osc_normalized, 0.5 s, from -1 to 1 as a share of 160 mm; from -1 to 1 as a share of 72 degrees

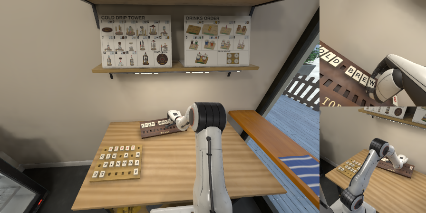R 811 2 98, 43 8 -90, 89 13 43, 18, tips 21 39 176, 22 94 177, 9 64 89, -15 61 79, -31 60 72. Base. Camera 31 150 805, 82 -6 -57, -7 -100 0

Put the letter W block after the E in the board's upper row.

[0.011, -0.001, -0.023, 0.000, 0.000, 0.000, 0.96, -0.004, -0.017, 0.008, -0.004, 0.008, 0.005, 0.000, 0.000, 0.000, 0.000, 0.000, 0.000, 0.000, 0.000, 0.000, 0.000, 0.000, 0.000]
